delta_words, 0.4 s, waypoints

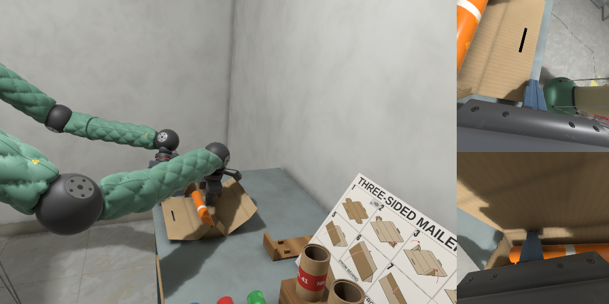R -44 588 997, -12 96 24, 26 26 -93, 0. L -217 568 985, -5 79 -61, -92 -27 -28, 0. Base. Camera 602, 2 37 93, 100 -5 0

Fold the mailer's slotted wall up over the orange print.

R left 1 down 16 tipaway 0 L left 6 down 21 near 2 tipaway 4 tipright 15 B500500500
